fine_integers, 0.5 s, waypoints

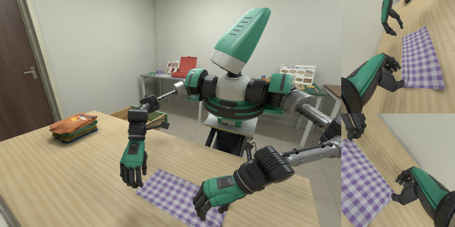R 635 -150 860, -10 4 -99, 92 39 -8, 36, tips 15 22 125, 21 73 125, 4 73 125, -13 73 122, -28 75 110. L 609 98 856, 0 -5 -100, -41 91 -5, 36, tips 14 -22 124, 21 -72 125, 4 -72 125, -13 -73 121, -28 -75 109. Base. Camera 940 172 1286, -78 -50 -38, -54 84 -1
63462,-14979,85974,-16738,-25308,415,3579,1495,2177,12459,2084,7252,12521,402,7262,12526,-1265,7302,12180,-2751,7499,10955,60879,9848,85633,6540,-30616,792,3571,1449,-2163,12417,2102,-7233,12534,397,-7233,12503,-1277,-7281,12133,-2771,-7484,10910,0,0,0

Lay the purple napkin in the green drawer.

61954,-14024,86320,-15827,-26285,200,4047,1498,1883,12460,2081,7338,12518,405,7349,12523,-1263,7387,12176,-2763,7692,10955,60982,8681,86049,5620,-30915,403,4017,1452,-1898,12418,2102,-7433,12534,397,-7420,12503,-1276,-7463,12132,-2769,-7655,10909,-13,52,3
